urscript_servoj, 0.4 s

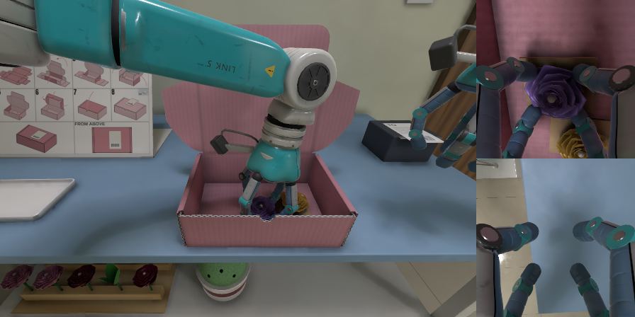R joints 49 68 -45 120 83 -88 105, 397 -280 154, 4 12 -99, 69 -72 -6, 45, tips 0 -29 123, 29 0 123, 0 29 123, -29 0 123. L joints 80 1 -84 58 -97 85 117, 419 -42 29, -8 16 -98, 72 69 5, 44, tips 0 29 123, 31 0 123, 0 -28 123, -24 0 122. Torso joints 452. Base. Head 0 32. Camera 166 0 287, 85 0 -53, 0 -100 0
servoj([0.8546, 1.1897, -0.7882, 2.1004, 1.4545, -1.5418, 1.8325]) # right
rq_move(165) # right
set_thumb([0.000, -0.029, 0.123]) # right
set_index([0.029, 0.000, 0.123]) # right
set_middle([0.000, 0.029, 0.123]) # right
set_ring([-0.029, 0.000, 0.123]) # right
servoj([1.3907, 0.0169, -1.4711, 1.0197, -1.6992, 1.4886, 2.0493]) # left
rq_move(166) # left
set_thumb([0.000, 0.029, 0.123]) # left
set_index([0.031, 0.000, 0.123]) # left
set_middle([0.000, -0.028, 0.123]) # left
set_ring([-0.024, 0.000, 0.122]) # left
set_torso([0.452])
set_base([0.000, 0.000, 0.0000])
set_head([-0.0009, 0.5571])

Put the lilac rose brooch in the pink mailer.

rq_move(164) # right
set_thumb([0.000, -0.029, 0.124]) # right
set_index([0.029, 0.000, 0.124]) # right
set_middle([0.000, 0.029, 0.124]) # right
set_ring([-0.029, 0.000, 0.124]) # right
servoj([1.3897, 0.0182, -1.4719, 1.0220, -1.7004, 1.4867, 2.0507]) # left
rq_move(150) # left
set_thumb([0.000, 0.034, 0.123]) # left
set_index([0.036, 0.000, 0.123]) # left
set_middle([0.000, -0.034, 0.123]) # left
set_ring([-0.030, 0.000, 0.122]) # left
set_base([0.000, 0.000, 0.0006])
